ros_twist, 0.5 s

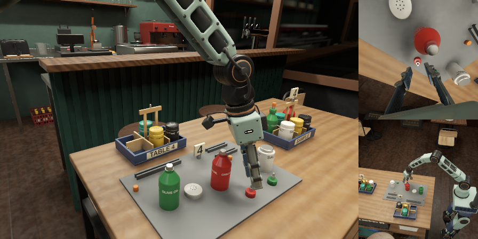R 629 -209 74, 23 -18 -96, 62 79 0, 41. Base. Camera 181 -465 416, 57 73 -37, 79 -61 2

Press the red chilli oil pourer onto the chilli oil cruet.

twist: {linear: {x: 0.000, y: 0.002, z: -0.072}, angular: {x: 0.01, y: -0.01, z: 0.00}}
gripper: {position: 0.041}
cmd_vel: {linear: {x: 0.000, y: 0.000}, angular: {z: 0.000}}
